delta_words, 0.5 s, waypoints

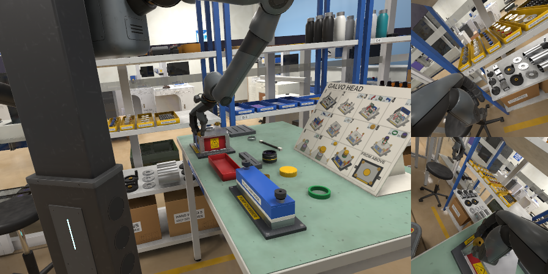R -47 269 1018, 1 100 0, -63 1 78, 17, tips 17 30 123, 25 63 124, 6 64 124, -14 43 56. L -591 288 1116, 1 100 0, 46 -1 -89, 12, tips 16 -32 123, 25 -61 124, 6 -61 125, -13 -40 67. Base. Camera 377, -2 28 96, 100 8 0

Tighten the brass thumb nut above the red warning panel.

R left 2 away 4 cw 64 close 15t502513497i500497499m500494498r500500500 L away 1t500500500i500500500m500500500r500500500 B500500500
